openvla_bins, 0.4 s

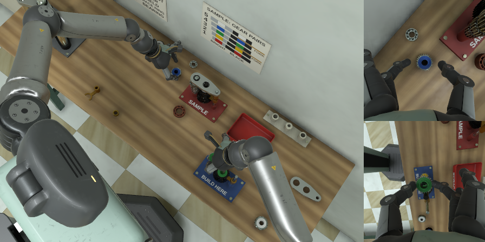R 107 119 1300, -24 13 96, 64 -72 26, 30, tips 0 -25 145, 23 78 145, 0 22 146, -23 79 145. L -26 -204 1567, 47 29 83, 0 94 -34, 58, tips 0 39 145, 23 -102 129, 0 -37 146, -23 -103 129. Base. Camera 1448, 0 -34 -94

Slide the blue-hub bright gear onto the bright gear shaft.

128 129 129 128 128 128 31 128 128 128 128 128 128 128 128 128 128 128 128 128 129 130 128 128 128 116 128 127 128 128 128 128 128 129 128 128 128 128 128 128 128
